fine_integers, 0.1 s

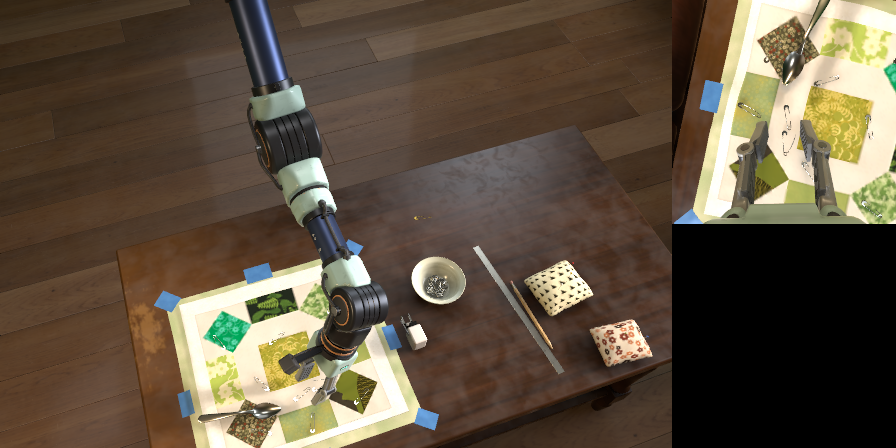R 352 417 38, 38 -14 -91, -33 -94 0, 41. Base. Camera 639 681 1144, -45 -33 -83, -59 80 0
35240,41659,3811,29622,-5043,6236,4108,0,0,0

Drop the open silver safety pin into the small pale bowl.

35159,41600,2811,29628,-5100,6241,1352,-4,-4,3
